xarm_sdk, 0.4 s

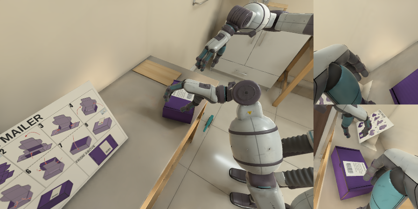R 572 -194 975, 10 8 -99, 66 74 13, 68, tips 21 14 153, 30 102 155, 6 102 154. L 676 101 955, 54 11 -84, -84 9 -53, 62, tips 21 -17 153, 30 -99 155, 6 -100 154. Base. Camera 640 544 1416, 18 -65 -74, -96 -29 2
right.set_servo_cartesian([571.6, -193.7, 975.2, 172.7, 1.3, 138.5])
right.set_gripper_position(486)
right.move_thumb(21.5, 13.8, 153.1)
right.move_index(29.9, 102.3, 155.0)
right.move_middle(5.7, 102.3, 154.5)
left.set_servo_cartesian([675.9, 101.3, 954.6, -147.8, 7.9, -91.2])
left.set_gripper_position(439)
left.move_thumb(21.3, -17.3, 153.4)
left.move_index(29.9, -98.9, 154.8)
left.move_middle(6.1, -99.5, 154.3)
base.move(0.0, 0.0, 0.0)

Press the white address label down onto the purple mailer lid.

right.set_servo_cartesian([562.6, -211.8, 982.9, 170.0, 0.2, 134.1])
right.set_gripper_position(490)
right.move_thumb(21.5, 13.6, 153.1)
right.move_index(29.9, 102.5, 155.0)
right.move_middle(5.8, 102.8, 154.5)
left.set_servo_cartesian([675.8, 101.5, 954.4, -147.8, 8.1, -91.1])
left.set_gripper_position(441)
left.move_thumb(21.5, -17.0, 153.4)
left.move_index(29.9, -98.7, 154.8)
left.move_middle(6.1, -99.6, 154.3)
base.move(0.0, 0.1, 0.0)
